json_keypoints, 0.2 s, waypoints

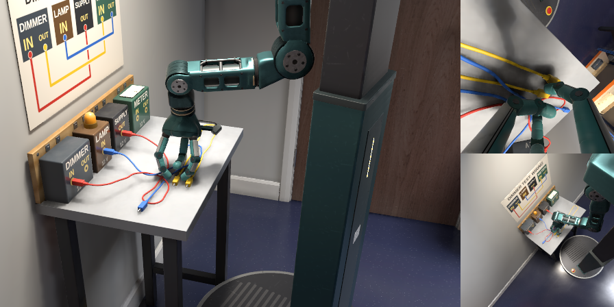R 252 144 16, -14 40 -91, -31 85 42, 29, tips 0 22 124, 19 11 151, -20 12 153. Base. Camera -400 1049 672, 43 -77 -47, -87 -50 3
{"arm": {"points": [269.3, 96.3, 125.0, 259.5, 123.5, 6.0, 244.5, 165.0, 26.6], "thumb": [0.0, 22.4, 123.9], "index": [19.1, 11.0, 151.4], "middle": [-20.3, 11.7, 152.5]}, "base": [0.0, 0.0, 0.000]}

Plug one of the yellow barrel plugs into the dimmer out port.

{"arm": {"points": [268.3, 95.5, 121.7, 259.1, 121.5, 2.1, 243.4, 164.9, 23.6], "thumb": [0.0, 22.5, 123.9], "index": [21.4, 12.4, 153.7], "middle": [-20.2, 11.6, 151.9]}}
